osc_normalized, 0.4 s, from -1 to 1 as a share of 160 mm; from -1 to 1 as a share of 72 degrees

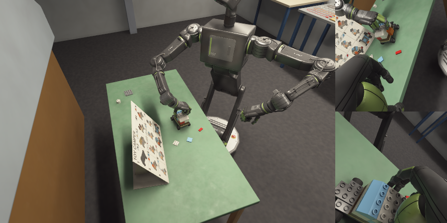R 416 -93 831, 0 1 -100, -85 53 0, 68, tips 15 3 124, 24 85 126, 6 85 125, -10 43 56, -22 41 52. L 369 303 941, -1 -1 -100, -12 99 -1, 25, tips 16 -19 124, 15 -74 125, 6 -44 74, -10 -40 66, -22 -39 59. Base. Camera 1228 384 1773, -58 -42 -69, -55 84 -5

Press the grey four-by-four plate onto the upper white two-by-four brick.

[-0.002, -0.005, 0.243, 0.000, 0.000, 0.000, -0.53, 0.000, 0.015, 0.000, 0.000, 0.013, 0.000, 0.000, 0.013, 0.000, 0.001, -0.021, 0.046, 0.004, -0.017, 0.021, 0.000, 0.000, 0.000, 0.000, 0.000, 0.000, 0.49, 0.000, 0.000, 0.000, 0.000, 0.000, 0.000, 0.000, 0.000, 0.000, 0.000, 0.000, 0.000, 0.000, 0.000, 0.000, 0.000, 0.000, 0.000]
